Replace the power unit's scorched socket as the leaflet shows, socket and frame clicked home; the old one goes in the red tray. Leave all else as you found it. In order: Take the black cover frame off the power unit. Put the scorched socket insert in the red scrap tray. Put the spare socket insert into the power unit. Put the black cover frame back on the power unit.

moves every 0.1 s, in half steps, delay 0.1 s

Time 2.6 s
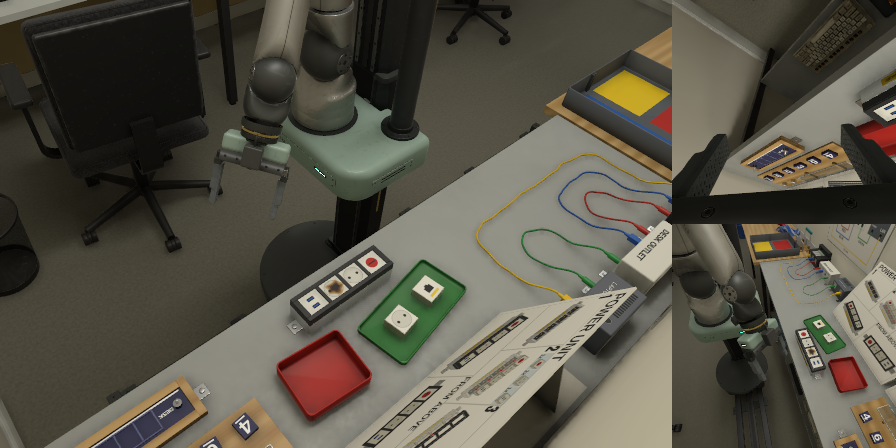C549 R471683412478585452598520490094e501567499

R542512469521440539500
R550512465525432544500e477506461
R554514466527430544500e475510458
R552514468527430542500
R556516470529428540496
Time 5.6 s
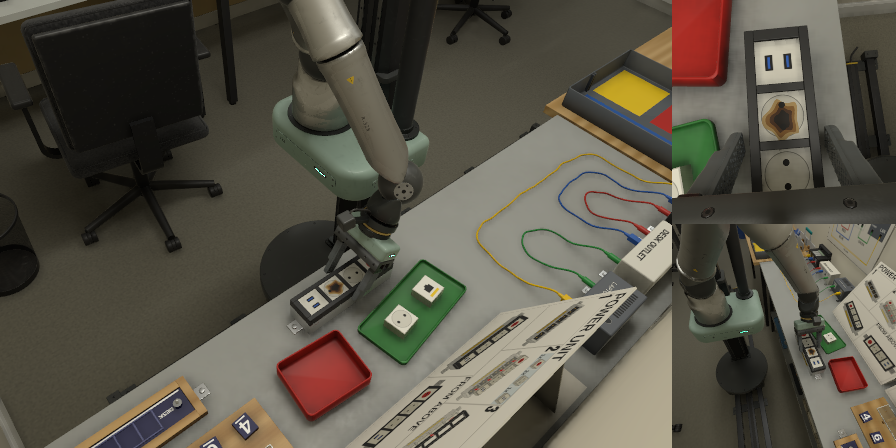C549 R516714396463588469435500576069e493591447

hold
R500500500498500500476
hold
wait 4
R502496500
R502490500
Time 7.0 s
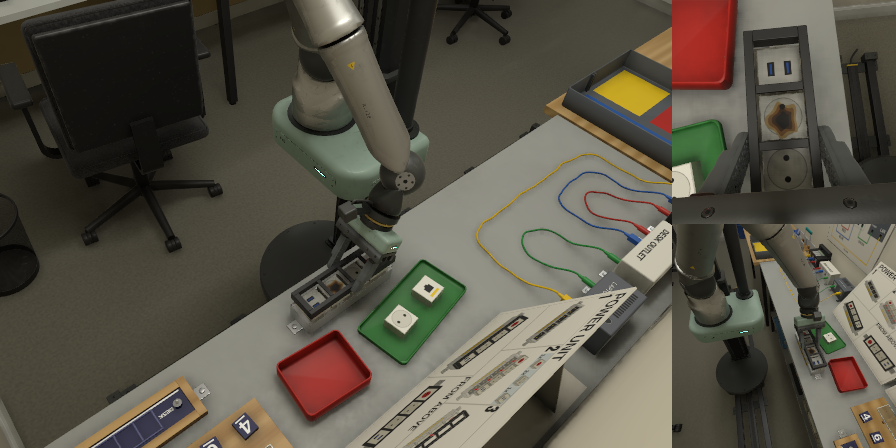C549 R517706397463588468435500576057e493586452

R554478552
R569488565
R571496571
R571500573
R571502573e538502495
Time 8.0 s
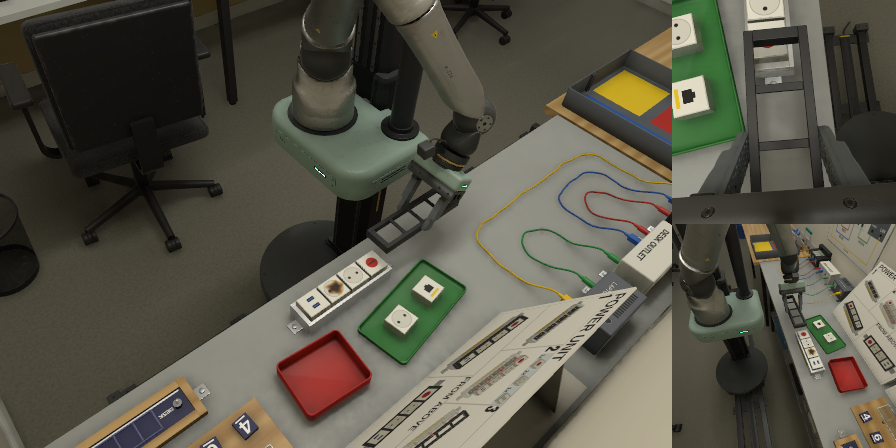C549 R556704435463587468435500576057e517584455

R541560541
R521566521
R509556507
R500540500
R500528500
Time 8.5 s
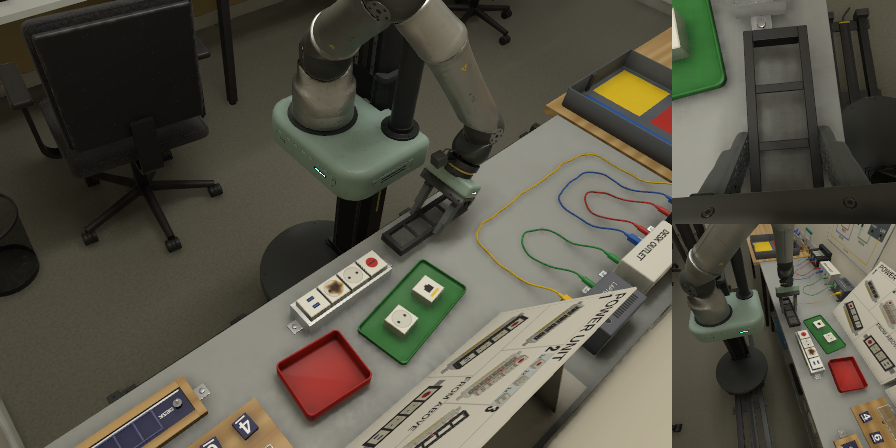C549 R560718439463587469435500576057e529595445

R500518500
R500512500
hold
hold
hold
R500502500500500500515
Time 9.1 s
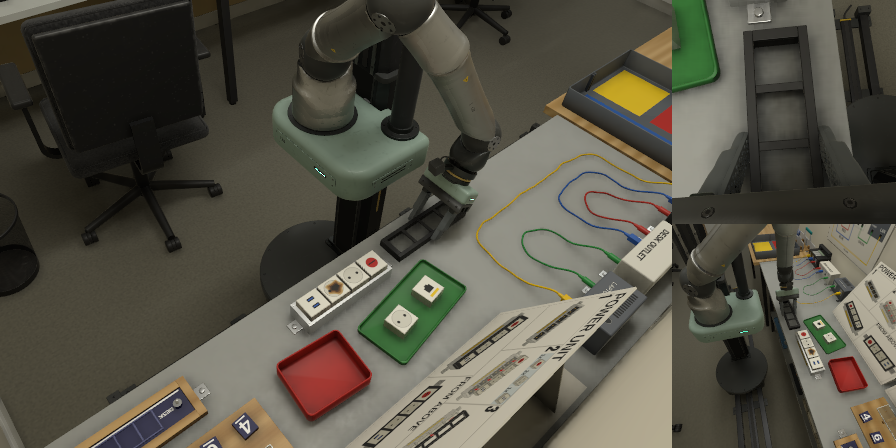C549 R560721439463588469435500576057e530597444

hold
hold
hold
R500488500
R500468500
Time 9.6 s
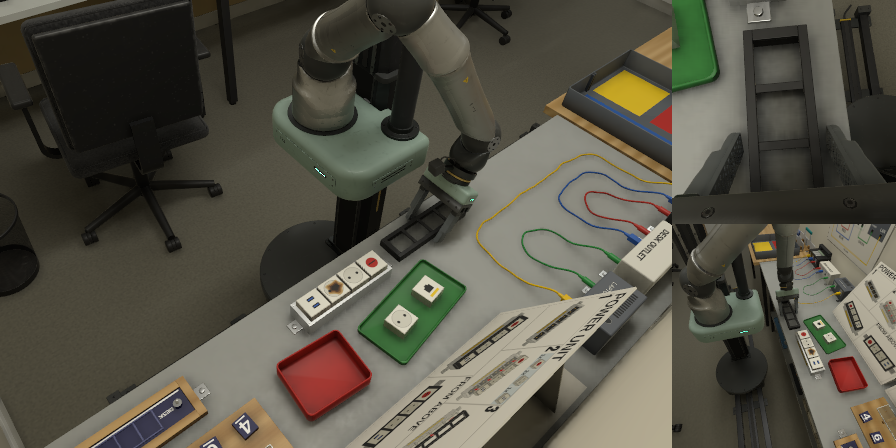C549 R560720439463588469435500576072e530596444

R496446494e464462527
R487426485e447450540
R466432468e439448542
R444458446e438462530
R429484429500500502497e441480514
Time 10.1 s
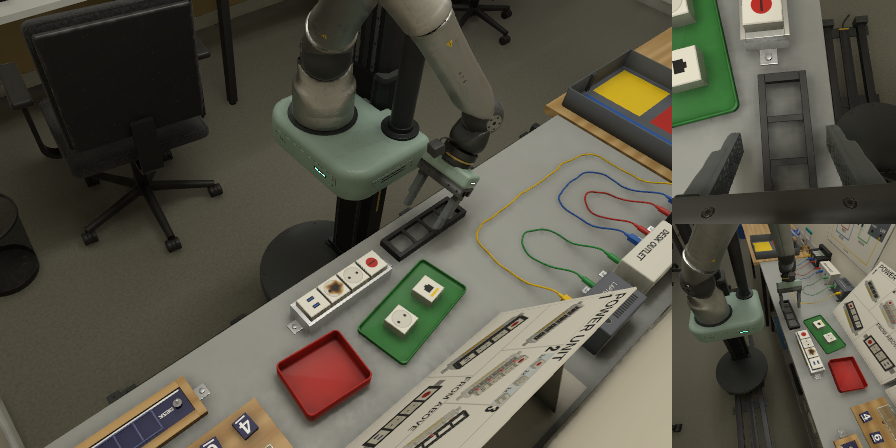C549 R551705430463588469435500576072e516585453

R423496425
R423498425498500500500
R425500423
R425500423498500502500
R425500425
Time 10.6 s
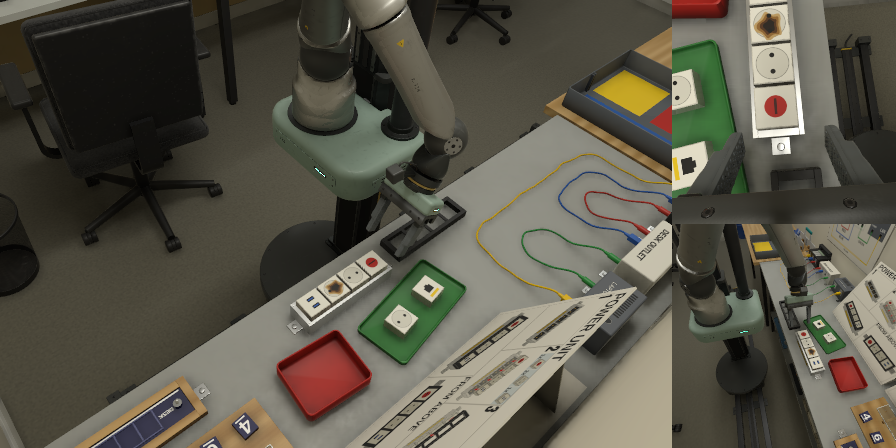C549 R532705411462587468435500576069e503583454

R423500427
R425504425496500500500
R435514434496500500495
R451526453e470526472
R470530472500500502492
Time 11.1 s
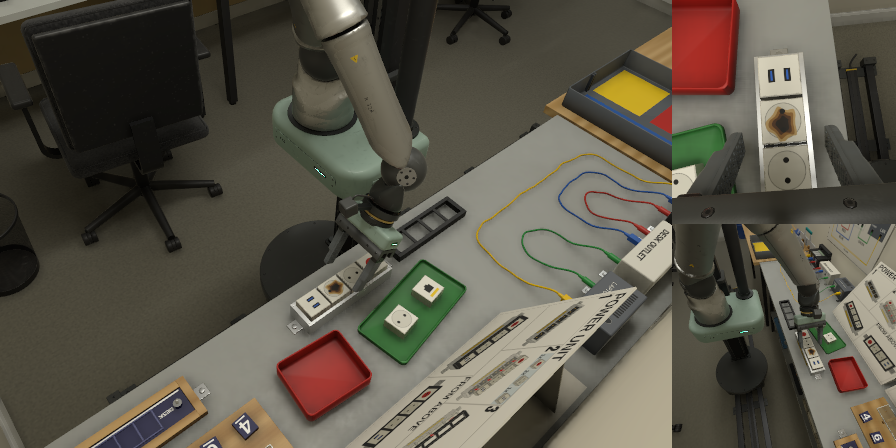C549 R513708394462586467435500576069e492587451

R487530487
R498522494
R498516498
R500510500
hold
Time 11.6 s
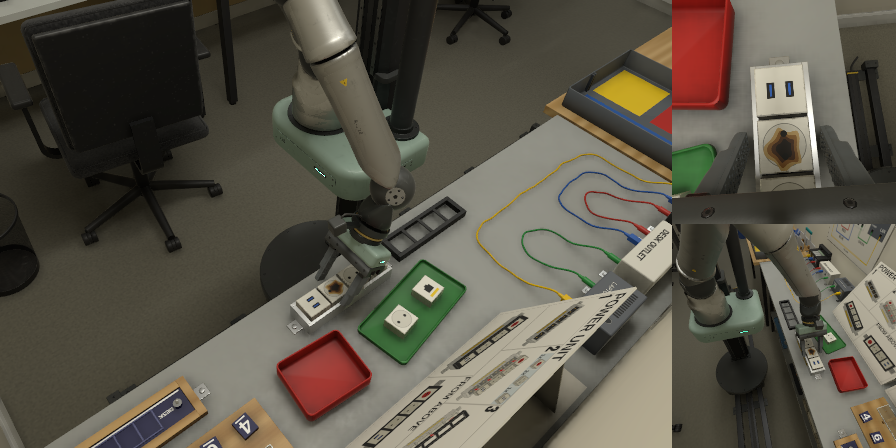C549 R511713392461586467435500576061e492591446

hold
hold
R500500500500500500471
hold
hold
hold
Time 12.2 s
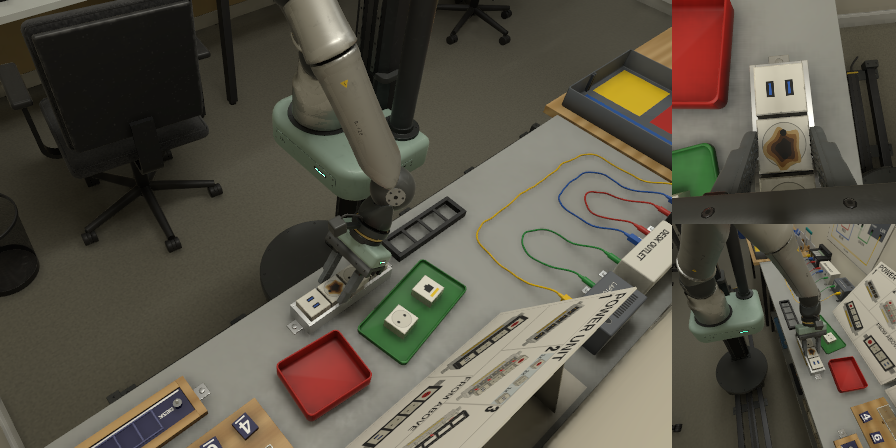C549 R511714392461586467435500576044e492591446

R500496500
R500490500
R502478500
R500466500
R497462486
R495462458
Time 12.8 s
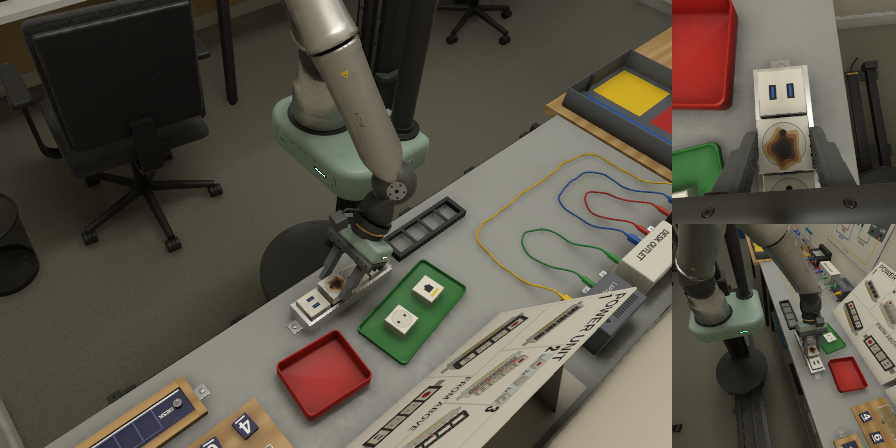C549 R511708392461586467435500576044e491587450

R495472430
R494486410
R491496398
R493500396
R491504404
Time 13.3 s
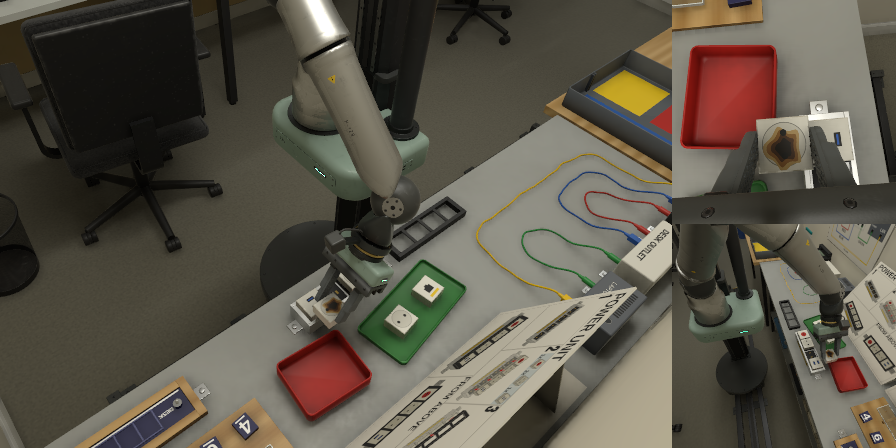C549 R509703370461586468435499576044e489596442

R492512416
R494518436
R498524464
R499520484
R500510494
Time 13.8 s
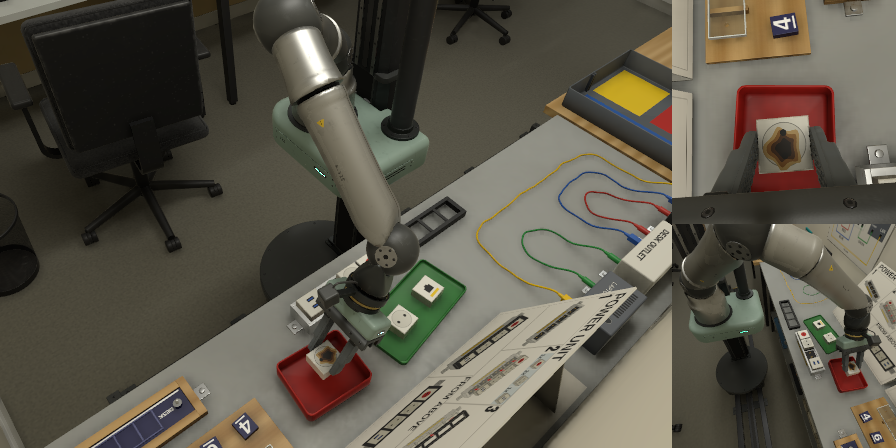C549 R508707353461586468435500576044e489605434

hold
hold
R502520504e495512492
R502538506
R500542504
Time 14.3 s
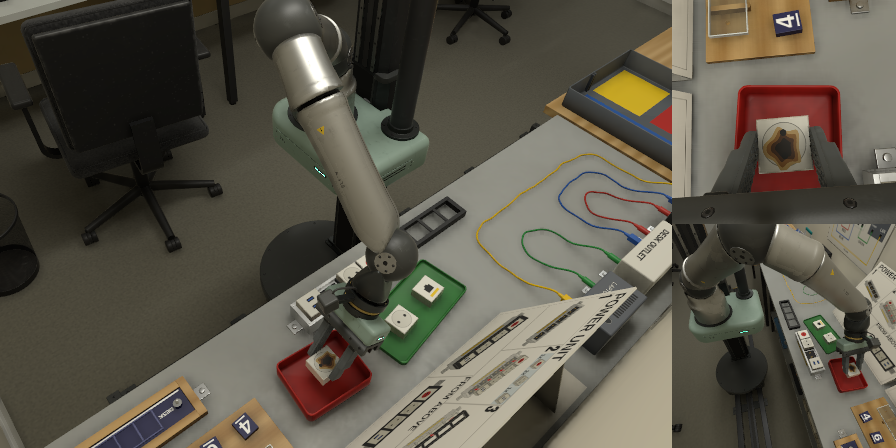C549 R508711353461586467435500576044e489608432

R502534502
R500524502
R500514500
R500506500
hold
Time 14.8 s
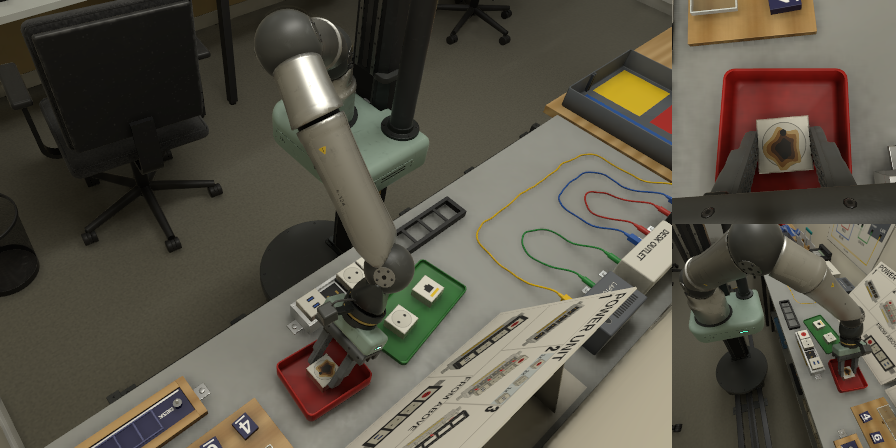C549 R508718353461586467435500576044e490611430

hold
R500502500500500500513
hold
hold
hold
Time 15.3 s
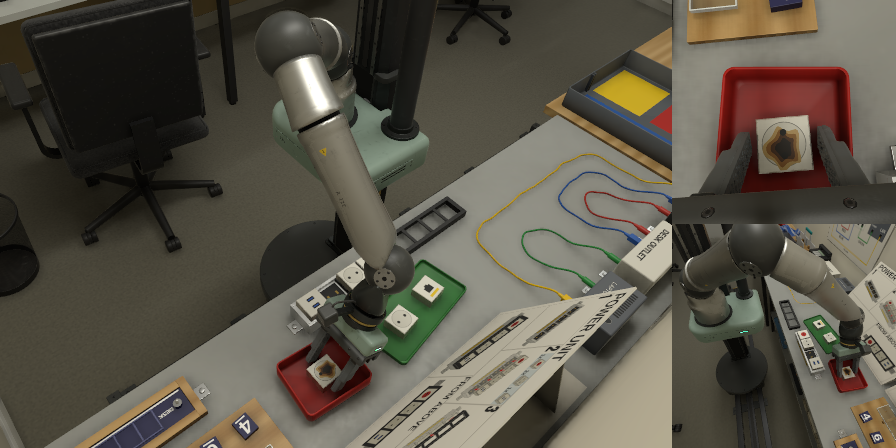C549 R508718353461586467435500576057e490611430

R500488500
R500466500
R509446507500500500505
R525434520500498500500
R551446539500492500510
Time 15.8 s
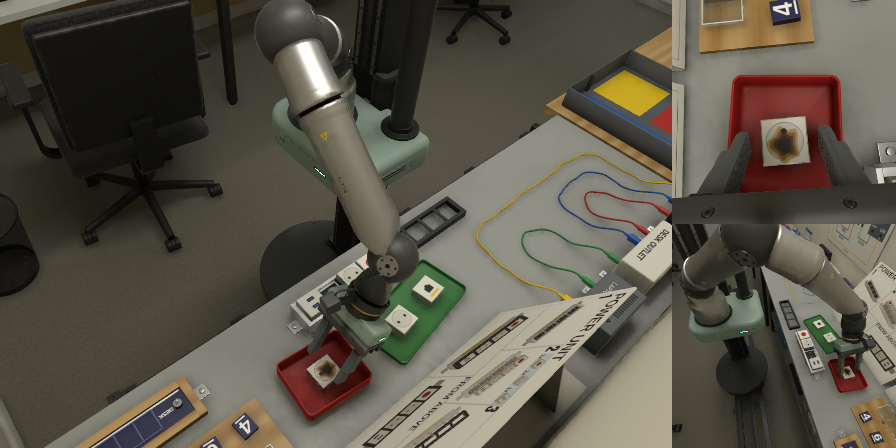C549 R510708355461586467435500576062e490604434

R572474555500488498500e520468523
R585498564502488498505
R587506566502488500500
R585506564500488500505
R576506559500488500500
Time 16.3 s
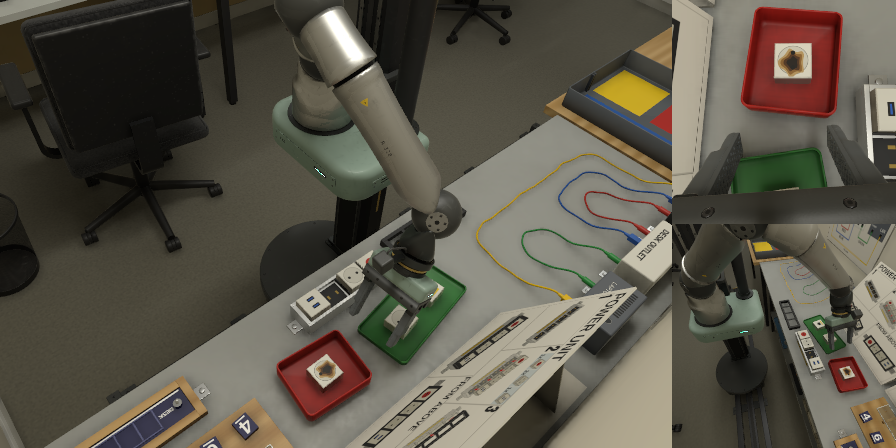C549 R533705372466586463426500568078e499597439

R559504546502490500500
R542504533502494500500
R525502520
hold
hold
